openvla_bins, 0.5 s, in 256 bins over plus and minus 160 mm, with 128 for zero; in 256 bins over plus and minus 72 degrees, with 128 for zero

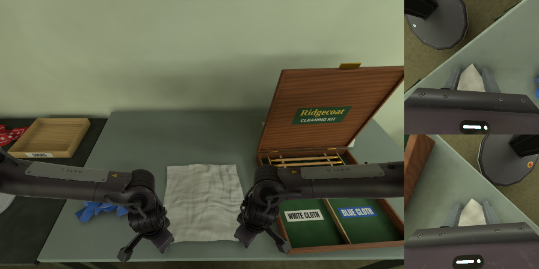R 146 330 621, 0 70 71, -71 51 -50, 45. L -134 339 609, 0 70 72, -75 -47 46, 45. Base. Head 0 46. Camera 690, 0 -69 -72

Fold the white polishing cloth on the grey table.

128 131 131 128 128 128 80 127 131 131 128 128 129 80 128 128 128 128 128
